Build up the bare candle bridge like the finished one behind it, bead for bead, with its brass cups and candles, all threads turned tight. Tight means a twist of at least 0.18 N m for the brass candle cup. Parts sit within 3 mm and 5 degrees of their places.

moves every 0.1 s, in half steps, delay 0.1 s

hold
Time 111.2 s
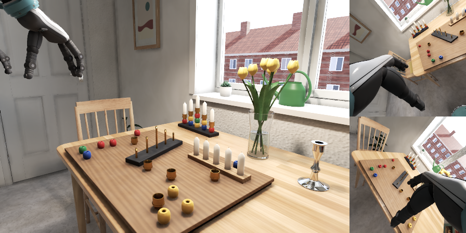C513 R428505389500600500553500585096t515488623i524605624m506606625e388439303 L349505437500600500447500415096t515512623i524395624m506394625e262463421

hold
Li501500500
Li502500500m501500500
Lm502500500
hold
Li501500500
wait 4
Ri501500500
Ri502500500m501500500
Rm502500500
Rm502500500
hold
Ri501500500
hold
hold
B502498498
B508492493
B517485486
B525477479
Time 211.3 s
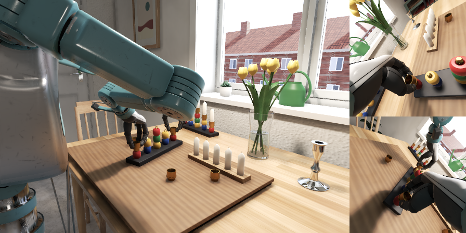C513 R465570443500600501559500581021t517529624i524564625m506566624e501516367 L498570491500600500402500518022t515471624i524434625m506435625e407499504

R505500497497564499500t500522492i498488496m500489496 L501502497500564500500
R505500497497562499500t500522493e464528541 L501502497501562502500t500492498
R505500497499560498500t500521493i498489497m500490497 L499500498501562502500t500490497i499505499m500507498
R505500497499550498500t499520494i498490497m500491497 L499500498500552500500t500488496i499506498m500508497
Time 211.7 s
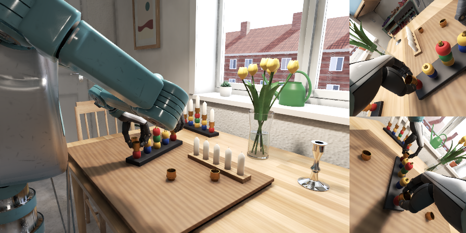C513 R465570443500600500588500547021t517529624i524564625m506565625e493523375 L498570491500600500420500559022t515472624i524434625m506435625e412504498

R505500497499528498500t499518495i498491498m500492498 L499500498500530500500
Rt499516496i498493498m500494498 L499500498t501488497
R504500495498502501500t499513496i499494498m500495498 Lt502485496i499506499m500509497
Rt499511497i499496499m500497499 Lt503482495i499508498m500511496
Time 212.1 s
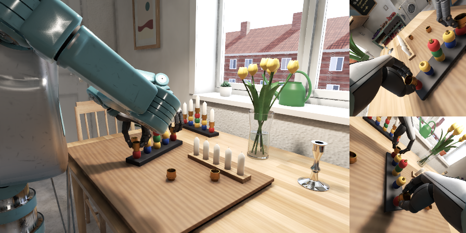C513 R466570443501600501595499531021t516528624i524563625m506564625e489526380 L498570491500600499432501573022t514472624i523435625m506435625e420503490

Rt498508498i499497499m500498499
Rt498507498i499498499m500499499 Lt503484495i499507498m500510496
R502500496499496498500t499503500i500499500m500499500 L499500498501496502500t501493499i500503500m500504499
R502500496499492498500t501500500i500499500m500501500 L499500498501492502500t500501500i500499500m500499500
R502500496497474499500t500499500i500501500 L500500500503476501500t500501500
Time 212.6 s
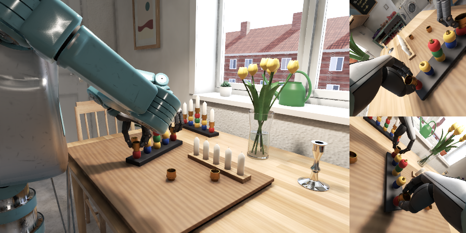C513 R466570443500600501595499532023t516527624i524564625m507565625e489526379 L498570491500600499431501572022t513472624i524435625m506435625e419503490

R502500496498456501500t500499500i500502500m500502500 L501502502503456501500t501502500i500498500m500498500e450498552
R502500499500442500500t499498500i500502500m500503500 L498500501502442499500t501502500i500497500m500497500
R500500500500436500500t499496500i500505500m500505500e544462461 L498500501500436500500t501504500i500495500m500495500
R499502498498436501500t498496500i500505500m500505500 L500500500499436498500i500495500m500495500
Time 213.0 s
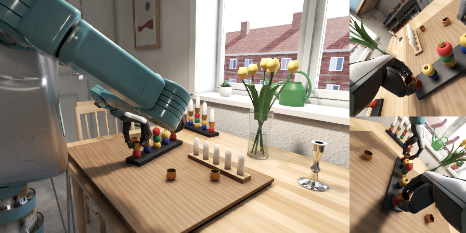C513 R466570443501600501580499560028t517524625i524566625m507567625e494522374 L498570491499600500411499546028t514475624i524432625m506432626e411503499

R499500498498436501500t499498500 L500500500499436498500t501503500i500497500
R500500500500436500500e534458460 L499500498499436498500m500499500e486494511
R500500500500436500500i499501500 L501498497497436499500
R500500500501430502500 L500500500498428501500
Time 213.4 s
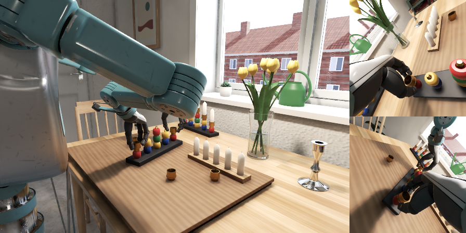C513 R466570443501600500544500590035t516521625i524571625m507572625e502514366 L498570491500600500400500502035t514478624i524429625m506428626e407499504

R500500500499418503500e533440473 L503500501500414500500
R501500497498410501500 L503500501502406499500
R502500499500410500500 L503496501502408499500
R500500500501414502500e516404537 L501498502502412499500
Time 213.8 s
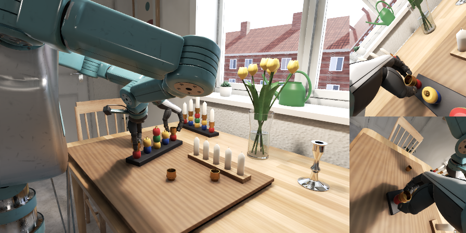C513 R466570442501600499485501599036t516521625i523571625m507572625e509502361 L498570491500600499417499444035t514478624i524429625m506428626e409502501

R501498502501430502500 L500500500502426499500
R504498502500444500500 L500502500500440500500
R502500503500452500500e494472532 L500500500500448500500
R502500503500452500500e497528502 L500500500500452500500
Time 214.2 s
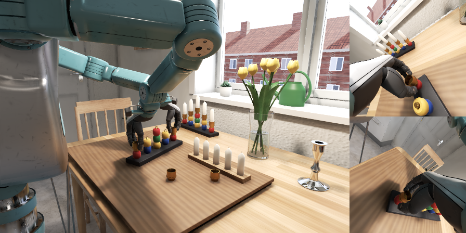C513 R466570443501600500441500580036t516521625i523571625m507572625e510484370 L498570491501600500455500411035t514478624i524429625m506428626e417506492

R499500498498440501500e494574490 L499500498501442502500
R499500498498426501500e486578504 L502502499500426500500
R499500498501430502500 L502500499500430500500
R497500499501458502500 L499500498501460502500
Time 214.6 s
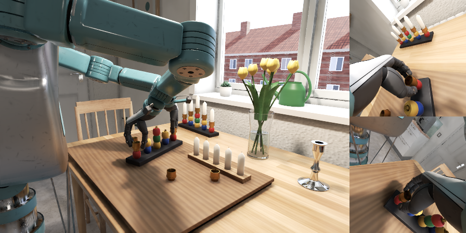C513 R466570443500600500415500552036t516521625i523571625m507572625e509495370 L498570491501600500493500400035t514478624i524429625m506428626e425506479

hold
hold
hold
R502500499502502499500t500503500i500498500m500499500 L500500500500502500500t501499500i500501500m500502500
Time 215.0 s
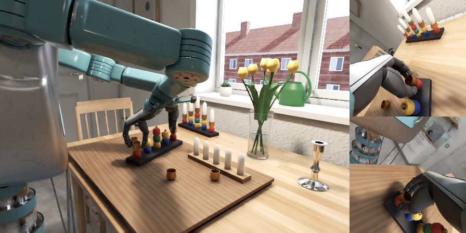C513 R466570443499600500407499536036t516521625i523571625m507572625e507497373 L498570491500600500510500401035t514478624i524429625m506428626e429505472

R503500498502504499500t500506500i500495500m500495500 L500500500500504500500t501495500i500504500m500506500
R503500501500508500500 L500500500500508500500
R501500502500510500500t499505500i500498500m499500500 L502500499500512500500i500504500m500505499
R502500499500518500500t500508498i500496499m500497499 L500502500500518500500t500497500i500504500
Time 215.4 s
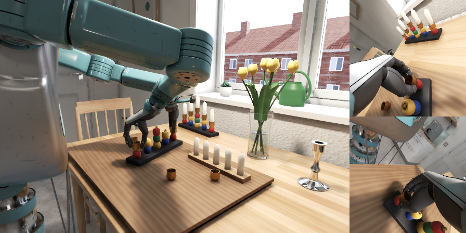C513 R466570443499600500408499539028t516527625i524568626m507569626e508497372 L498570491500600500506500400026t515474624i524432625m506433626e429505473

R502500499500526500500t501519493i499490497m499491496 L500502500500526500500t500495499m500504499
R503500501499540498500t503529488i498484495m499485494e509474485 L500500500500540500500t501483495i499507498m500509497e471500553
R503500501499552498500t503525489e512458488 L500500500500552500500t502475491i498511496m500512495
R504500502500558500500t503528488i497483494m500482493 L500500500497558499500t502478492
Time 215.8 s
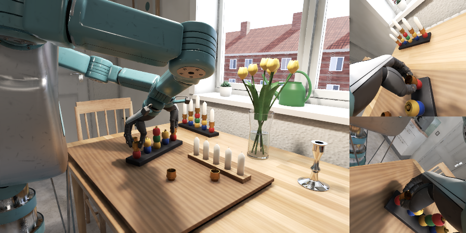C513 R466570442500600500419500559021t516533623i524567625m506569625e509495369 L498570491500600501483501401022t516472624i524435625m506435625e425506481

R506500501500558500500i497483495e507450500 L501500502497558499500t501478493m499513495
R503500501500556500500t502526489i497484495m500483494 L503500501500554500500t501479493i499510497
R503500501500552500500t501524490i498485495m499484494 L502500499500552500500m499512495
R504500500500552500500t501521492i498487496m499486495 L500500500500552500500t501480494i499509498m500511496
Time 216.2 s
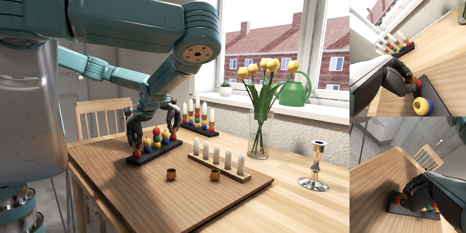C513 R466570442500600500449500586020t516532623i524566625m506569625e511487368 L498570491500600500445501416022t516472624i524435625m506435625e417506492

R506500501499560498500t500518494i498489497m500488496 L500500500498560501500t501482495i499508498m500510496e468486539
R506500501499582498500t500516494i498490497 L500500500498580501500t500483495
R508500502499594498500t500515495m500489496 L502500499498592501500t500485496i499507498m500510497
R508500502502590499500t500515495i498491497m500490496e475568509 L502500499498588501500m500509497e477472528
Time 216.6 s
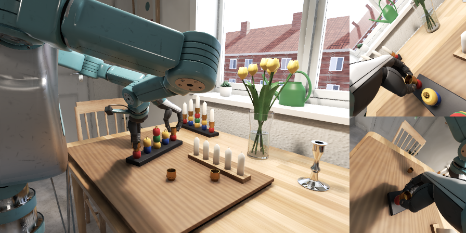C513 R465570442499600500496500600021t516532623i525566625m506569625e509500361 L498570491500600500411500454022t516471624i524435625m506435625e410503500

R510500501501580497500t499514496i498491498m500491497 L500502500498578501500t500486496
R509498499501572497500i498492498 L500502500500570500500t501487497i499506499m500509497
R509498499499568498500t498516495 L500500500500566500500t501488497m500508497
R509500499499568498500e468536539 L500500500500566500500i499505499
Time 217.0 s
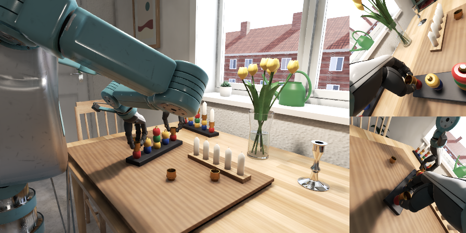C513 R465570443500600500544500590022t517530624i525566625m507568625e503513365 L498570491500600500400500502022t515472624i524435625m506435625e407499504

R509500499499566498500t498515495m499493498e465532543 L502500499500566500500t500490497m500507497
R508500498499564498500t498514496i498493498e464532541 L502500499500564500500t499491498m500506498
R508500498499560498500m500494498 L502500499500560500500t499492498i499504499
R510500496499560498500t498513496 L502500499500560500500
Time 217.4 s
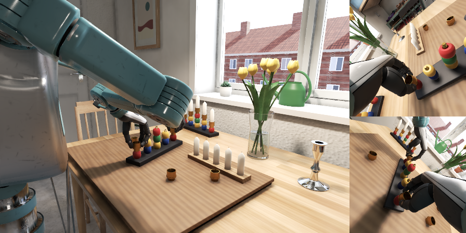C513 R465570443499600501583500556022t517530624i524565625m506567625e496521373 L498570491500600499414500551022t516472624i524434625m506435625e410503500

R509500495499550498500i499494498m500495498 L501500497502550499500
R507500496498530497500t498513496i499495499m500496498 L499500498502528499500
Rt499515495 L499500498
Rt499517495
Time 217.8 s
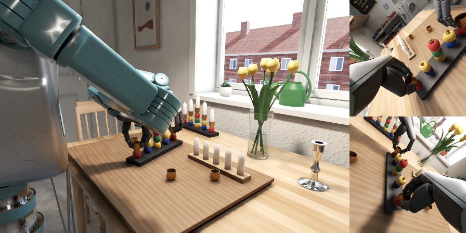C513 R466570443500600500595500531022t515528624i524565625m507566624e489526379 L498570491500600499432501573023t515472624i523435625m506435625e419503490

hold
Rt500514496 Lt501492498i500503499m500505498
R507500496500498500500t500506499i500498500m500498500 L500500500501498502500t501497499i500501499m500502499
R507500496500492500500t500499500i500501500m500501500 L500500500501492502500t500501500i500499500m500499500
R507500496499476498500t500499500 L501500502501476502500t500501500
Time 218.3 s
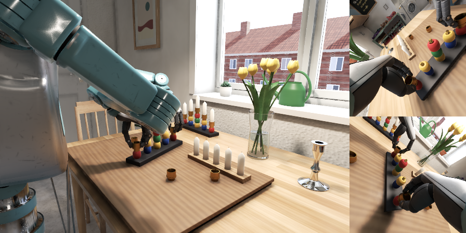C513 R466570443500600501595500531022t515528624i524565625m507566624e489526379 L498570491500600499431500573023t514473624i524435625m506435625e419503490

R503500498497456499500t499499500i500502500m500503500e535472476 L501500502502456499500t500501500i500498500m500498500
R502500499497442499500t499499499i500503500m500503500 L500500500502442499500t500502500i500497500m500497500e447488556
R502500499500438500500t499498499i500504500m500504500 L500500500500438500500t500504500i500495500m500495500
R502502499500436500500t499498499m500502500 L500500500499436498500t501504500m500495500
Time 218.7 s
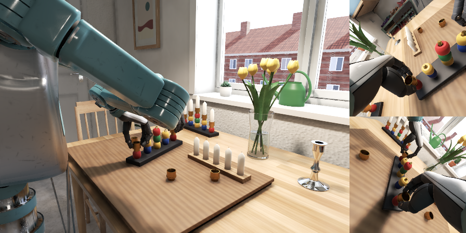C513 R466569443501600500583500556028t516525625i524567625m507568624e495521374 L498570491499600501414499551027t514475624i524433625m506433625e411503499

R501502497500436500500t499498500i500502500 L499500498499436498500i500497500
R499500498500436500500i500502500m500501500e537458461 L499500498497436499500t501501500e487496513
R500500500498436501500m500501501 L499500498497434499500
R500500500498430501500 L500502500500428500500
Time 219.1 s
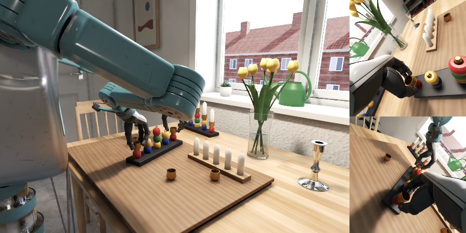C513 R466570442501600500549499587033t515522624i524570625m507570624e503514366 L498570491500600500400500508035t515478624i524429625m506428626e407498504

R500500500499418503500i500501500 L501498502500416500500
R499500498501410502500m500501500e529426487 L503498501500406500500
R500500500501410502500 L504498502502406499500
R500500500499416503500 L501500502502412499500
